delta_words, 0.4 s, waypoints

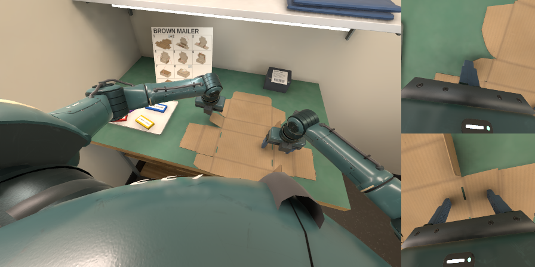R 303 552 341, 5 98 20, 96 0 -27, 84. L 42 519 508, 3 94 34, 97 6 -25, 0. Base. Head 24 53. Camera 568, 0 80 60, 100 0 0

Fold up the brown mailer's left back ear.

R right 1 down 19 away 1 tipaway 0 open 1 L right 45 up 11 near 14 tipnear 3 cw 1 tipright 9 B500500500
